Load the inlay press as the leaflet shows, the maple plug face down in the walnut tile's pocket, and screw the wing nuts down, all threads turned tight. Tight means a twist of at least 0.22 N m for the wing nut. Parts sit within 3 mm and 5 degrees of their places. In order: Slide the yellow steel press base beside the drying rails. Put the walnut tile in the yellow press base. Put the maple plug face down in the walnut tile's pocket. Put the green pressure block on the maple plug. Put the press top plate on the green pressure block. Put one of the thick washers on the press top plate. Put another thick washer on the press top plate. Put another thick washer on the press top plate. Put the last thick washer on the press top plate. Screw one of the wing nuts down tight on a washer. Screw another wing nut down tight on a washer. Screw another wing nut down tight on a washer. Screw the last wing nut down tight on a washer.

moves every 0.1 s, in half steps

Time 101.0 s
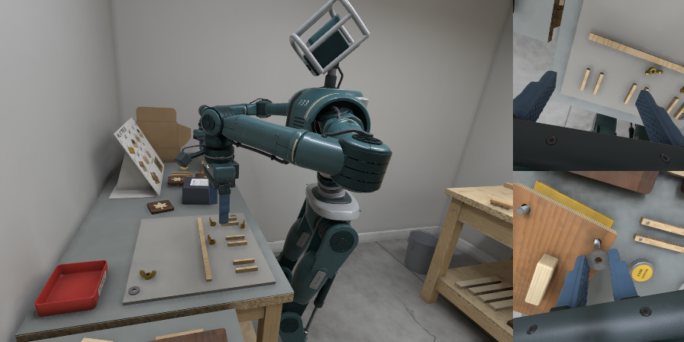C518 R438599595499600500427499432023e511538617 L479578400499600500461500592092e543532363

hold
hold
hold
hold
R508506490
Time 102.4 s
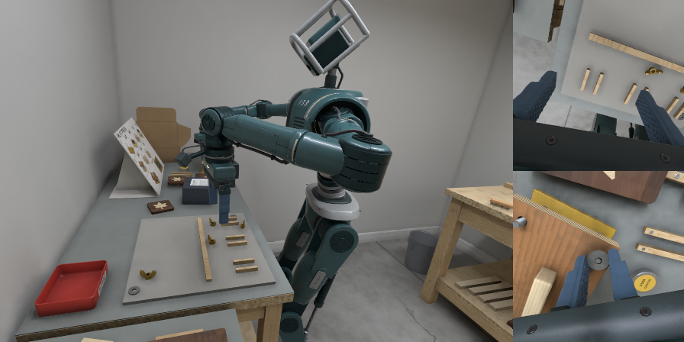C518 R440603593499600500427499432023e511540617 L479578399499600500461500592092e543532363

R500506500
R500510498
R500510498
R500506498500498500510
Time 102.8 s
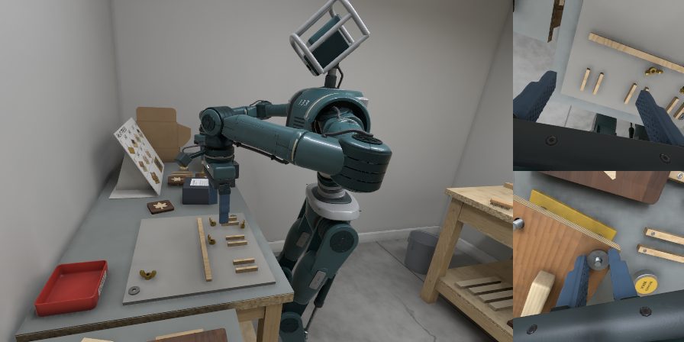C518 R440605593499600500427499432023e511540617 L479578400499600500461500592092e543532363

hold
R500500500
hold
R502496498500502500500
R514480480500504500500
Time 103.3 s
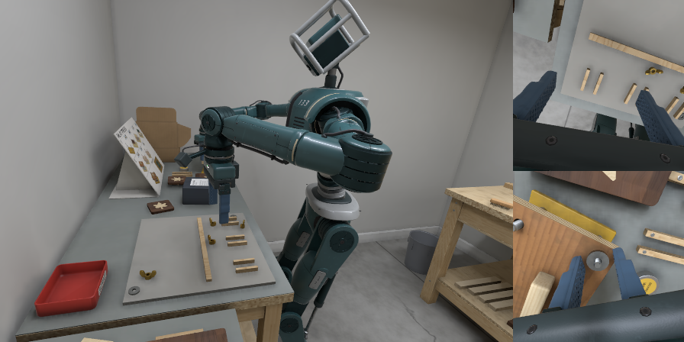C518 R440605593499600500427499432033e511541617 L479578399500600500461500592092e543532363

R530464458500508500500
R551468427500514500500
R569482405500522500500
R575494395500524500500
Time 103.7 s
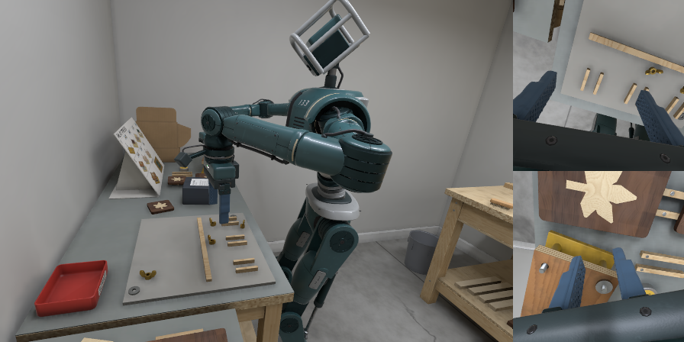C518 R448599581499600500422499438033e514539619 L479578399500600500461500592092e543532363

R577498391500524500500
R577502389498524500500
R575502387498526500500
R567506385498526498500e454514460
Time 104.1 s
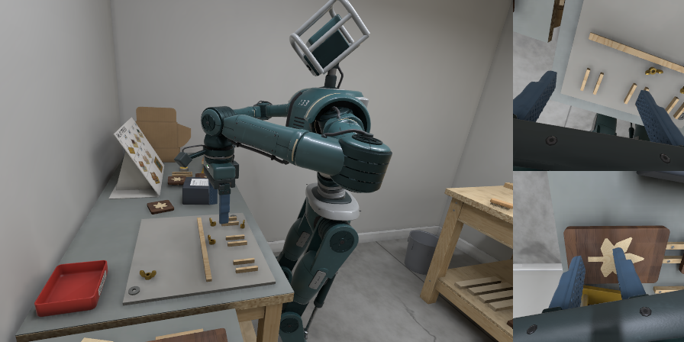C518 R465599558499600500412499453033e510542616 L479578399500600500461500592092e543532363

R559512381498524498500
R551518377500524500500
R543524376500526500500
R533530374498526500500
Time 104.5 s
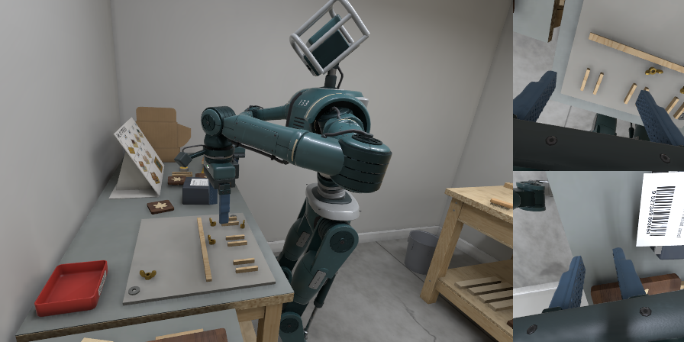C518 R478602528500600501404500473033e496548601 L479578399500600500461500592092e543532363

R525534374498524500500
R521534374498524500500
R519534374498524500500
R519534378500524500500
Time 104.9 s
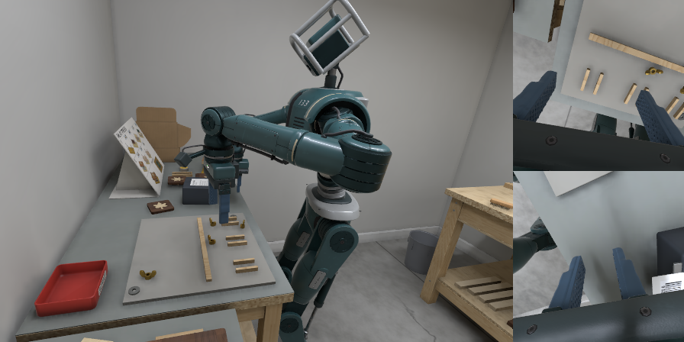C518 R482610500500600500400500491033e486557575 L479578399500600500461500592092e543532363

R517532386500522500500
R513528402498520500500
R511522424498516500500
R506512458
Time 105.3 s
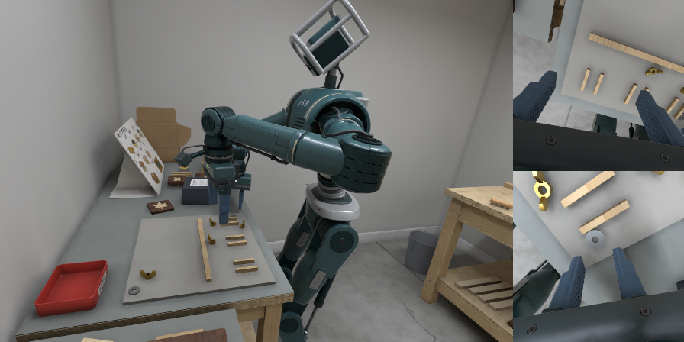C518 R486616479501600501400501506033e485562554 L479578399500600500461500592092e543532363

R500504486
hold
hold
hold
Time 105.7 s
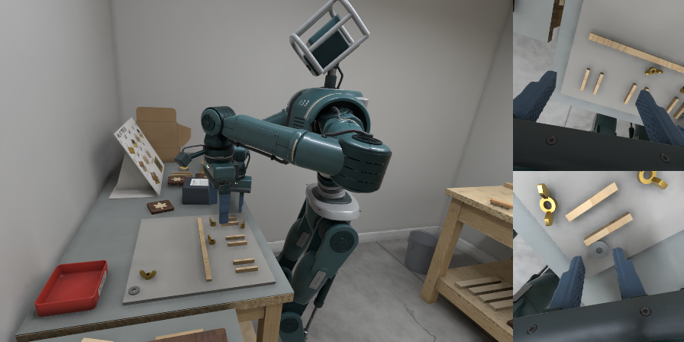C518 R486616477501600500400501506033e485562552 L479578400499600500461500592092e543532363

hold
R498516500500502500500
R498530500
R500530500
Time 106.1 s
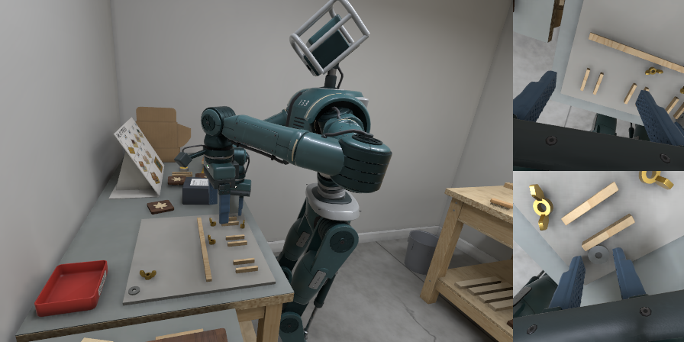C518 R486620477501600500400501507033e486563552 L479578399500600500461500592092e543532363

R500522500
R500514500
R500510500
hold
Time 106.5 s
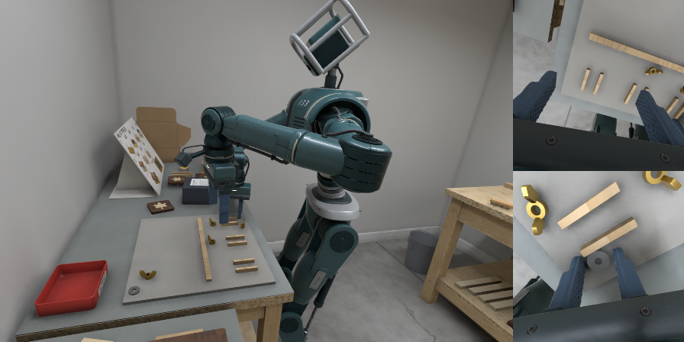C518 R486623477500600500400500507033e487565552 L479578400499600500461500592092e543532363

hold
R500504500500500500481
hold
hold
hold
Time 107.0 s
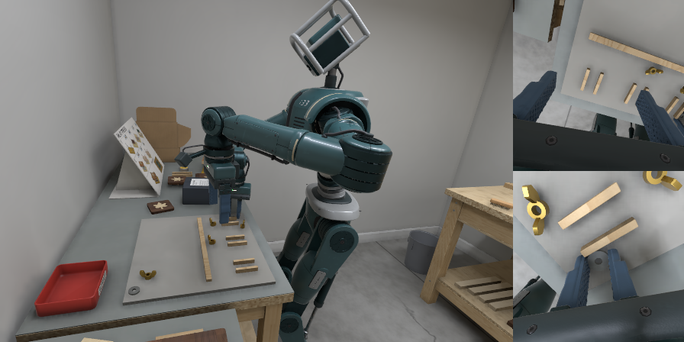C518 R486623477500600500400500507023e487565552 L479578399499600500461500592092e543532363

R500500502
R500488502
R500470500
R500456500500500500490
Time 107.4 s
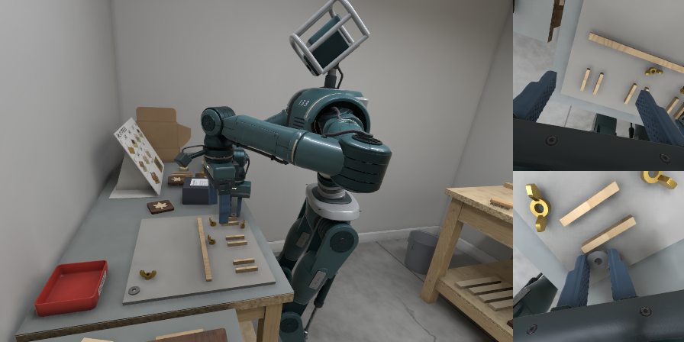C518 R486621477500600500400500507022e486563552 L479578399500600500461500592092e543532363

R498452500
R500468500
hold
hold
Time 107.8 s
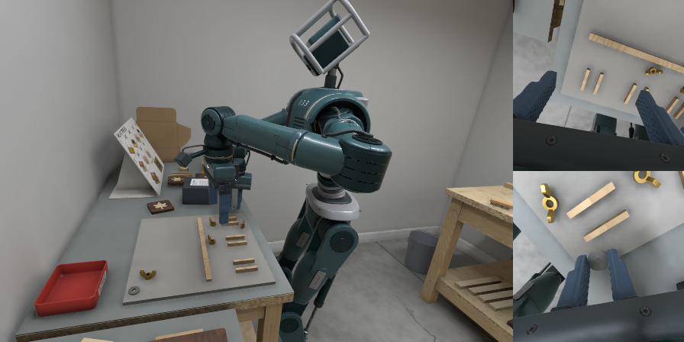C518 R486613477500600500400500507022e485560552 L479578399499600500461500592092e543532363

hold
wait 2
R500494536498516500500
R501486574498532500500
R503482606500544500500
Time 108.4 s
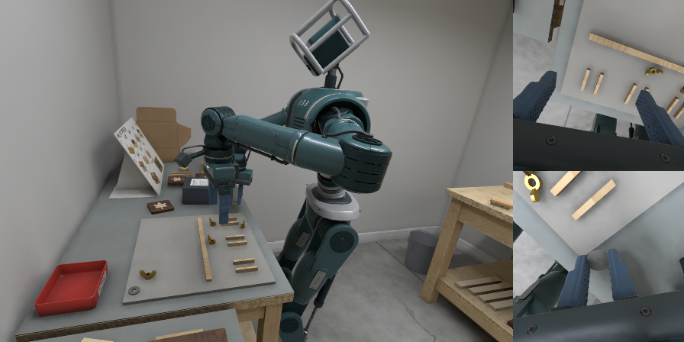C518 R486611488500600499403500523022e485561561 L479578399499600500461500592092e543532363

R503480620502552500500
R503478626500554500500
R505478630500554498500
R505480630500556498500
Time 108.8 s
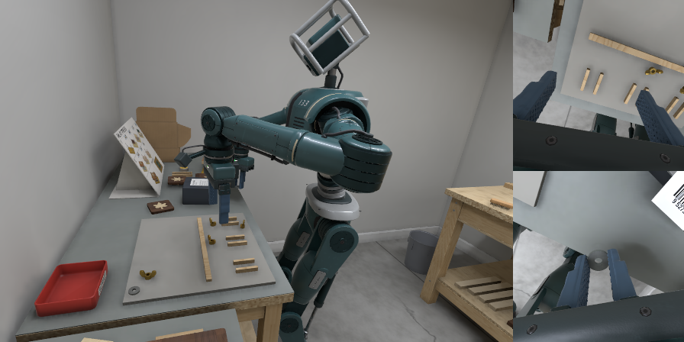C518 R487607512500600499417501555022e492559587 L479578399499600500461500592092e543532363

R503480630502556498500
R503478630502554498500
R501480630500554498500
R495482630500556500500
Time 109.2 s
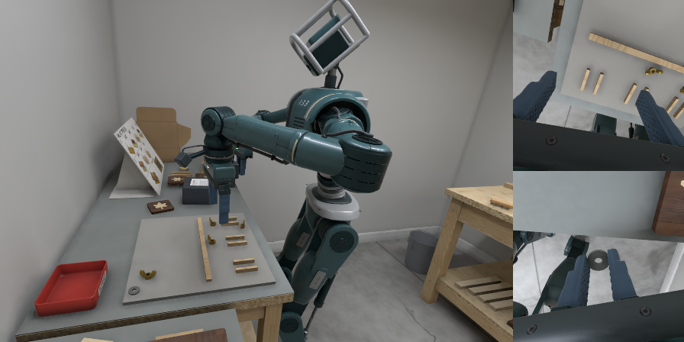C518 R488602544500600498451502587022e510553613 L479578399499600500461500592092e543532363

R489486630502554500500
R481490630502554498500
R473492628500554498500
R465496626500554498500
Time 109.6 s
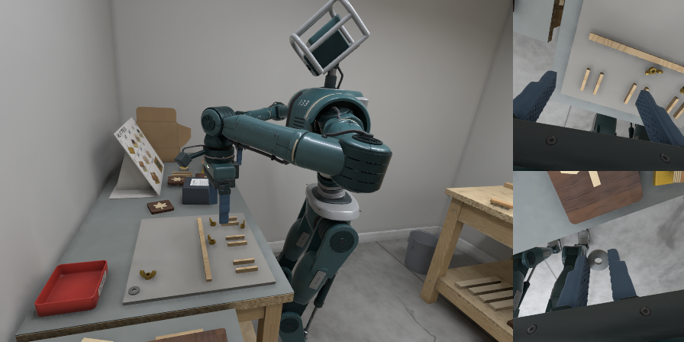C518 R484600568500600498485502599022e532542627 L479578399499600500461500592092e543532363

R459498624502554500500
R457500622502554500500
R455500622500554500500
R455502624500556498500
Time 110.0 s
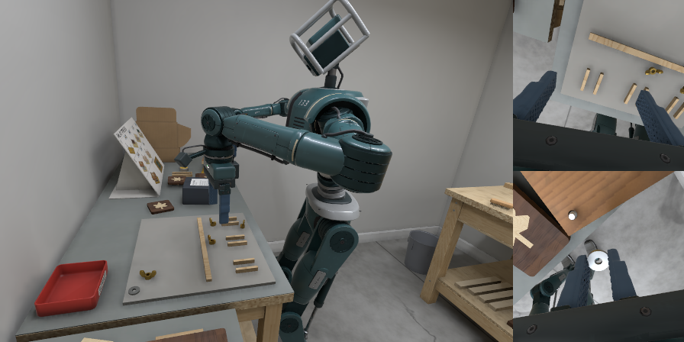C518 R474600599500600497532503595022e542536631 L479578399499600500461500592092e543532363

R455502622502554500500
R457500616502552500500
R461500608502548500500
R465500594502542500500
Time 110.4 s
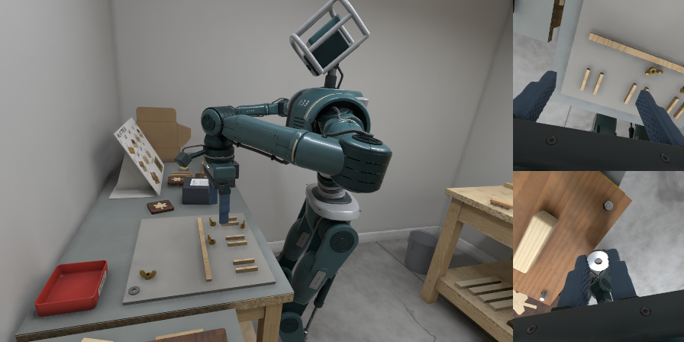C518 R465600624500600497565502576022e540537630 L479578399499600500461500592092e543532363

R473500574502534500500e476506494
R484500540502518500500e482500496
R494500510
R500500498500500500500
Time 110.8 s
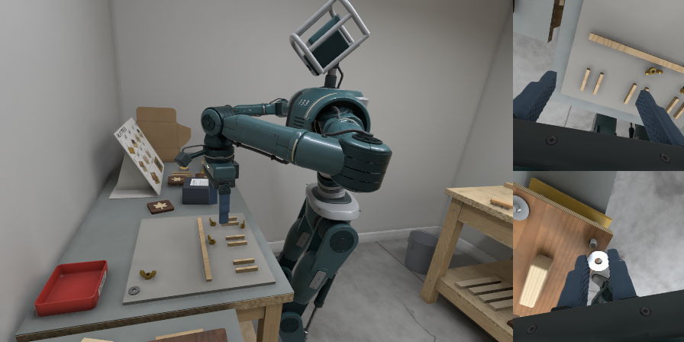C518 R462600632500600498573502568022e537537630 L479578399499600500461500592092e543532363

R500500498
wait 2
R500500500
R494502504502500500500
R482504512508500502500
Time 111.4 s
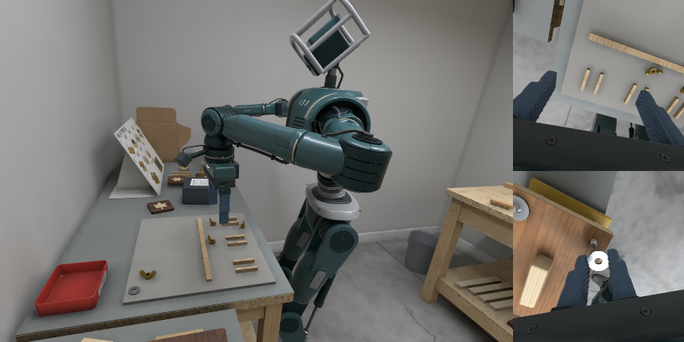C518 R462600632500600498574502568022e537537629 L479578399499600500461500592092e543532363

R480506512508500502500
R488508506
R498512502
R502514500
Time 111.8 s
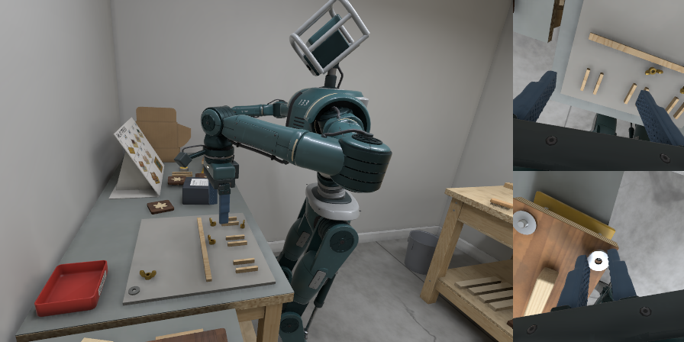C518 R459601634499600501574500568022e534539629 L479578399500600500461500592092e543532363

R500510500
hold
hold
hold
R500506500
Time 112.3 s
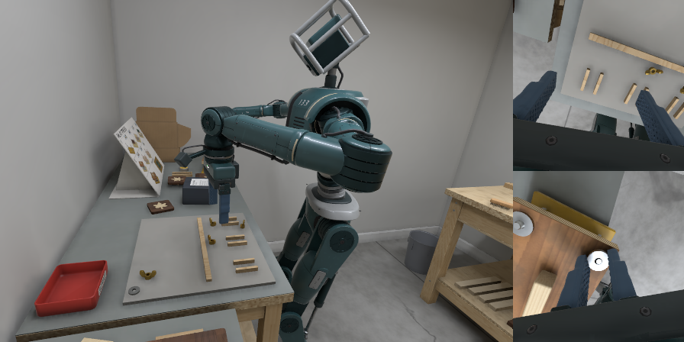C518 R459603634499600501574500568022e534539628 L479578399499600500461500592092e543532363

R500510500
R500510500
R500506500500498500512
hold
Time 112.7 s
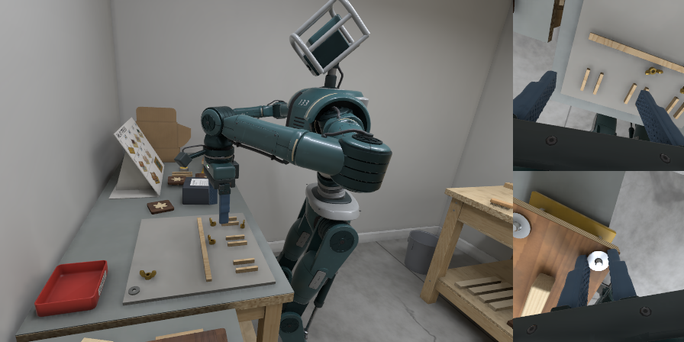C518 R459605634499600501573500568023e534539628 L479578399499600500461500592092e543532363

R500502500500500500500
hold
R498496498
R500472486500496500500
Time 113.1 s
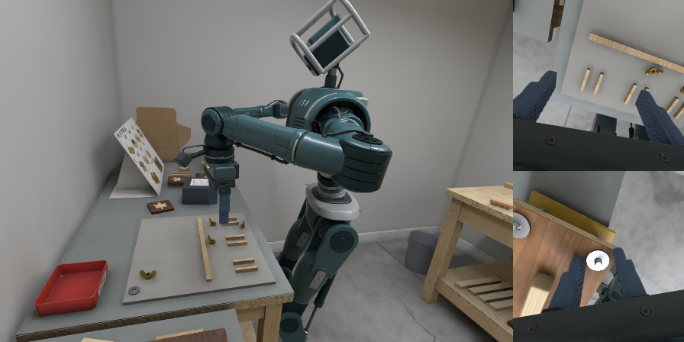C518 R459605633499600501573500568034e534539628 L479578399499600500461500592092e543532363

R504446468500490500500
R509430444500480500500
R511426424500470498500
R511430416498466498500
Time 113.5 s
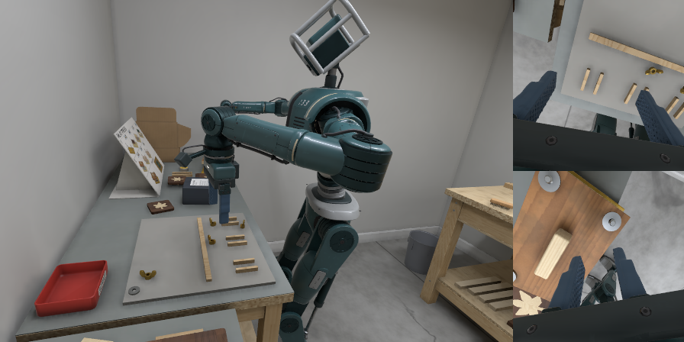C518 R461591622499600501562499578034e536536629 L479578399499600500461500592092e543532363

R511436416498466498500
R509446426498470498500
R507458440498476498500
R504476466
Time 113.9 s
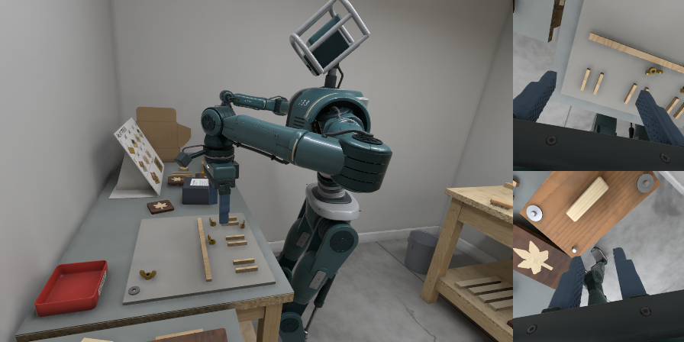C518 R463579606500600500543500590034e534535629 L479578399500600500461500592092e543532363

R502492490500496500500
hold
hold
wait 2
R498502500
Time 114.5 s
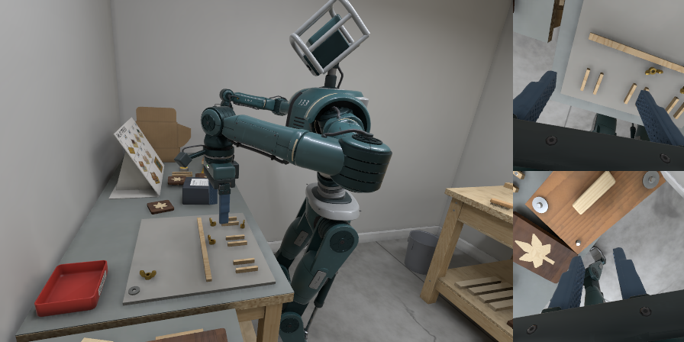C518 R463578605500600501542500591034e534535629 L479578399499600500461500592092e543532363

hold
hold
hold
B500499499
B501494494
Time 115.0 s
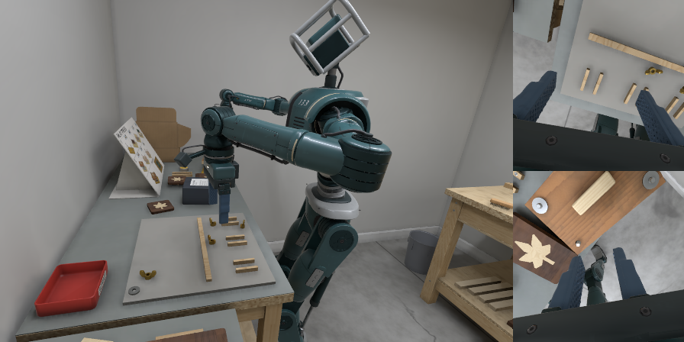C518 R463578605500600501542500591034e534535629 L479578400499600500461500592092e543532364

B503487487
B504481479
B505475474
B506471469
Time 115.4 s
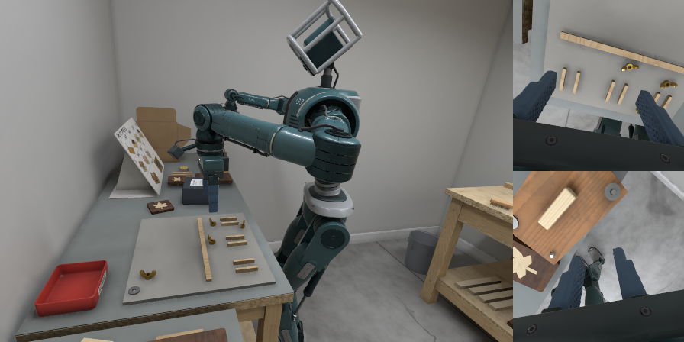C518 R469578621500600501548500588034e540535638 L470578415500600500467500595092e534532373

B506468466
B506466465
B506466465
B506467465
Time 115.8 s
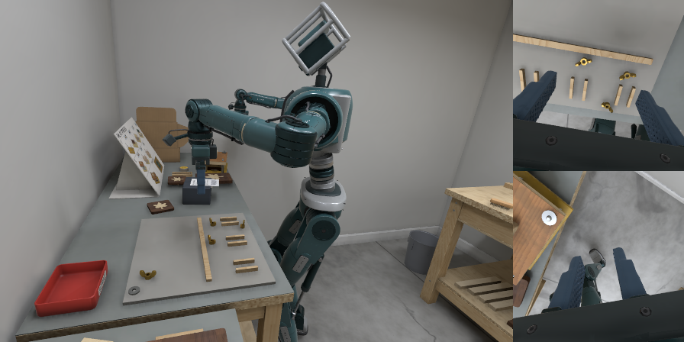C518 R479578643500600500556500583034e552535655 L461578438500600500476500597092e519532392

B506470468
B505474472
B504479478
B503484484
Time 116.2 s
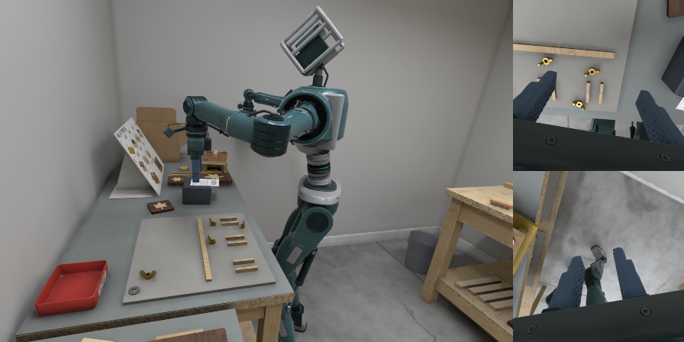C518 R491578663500600500563500577034e564535668 L454578461500600500485500599092e508532408

B502491491
hold
hold
hold
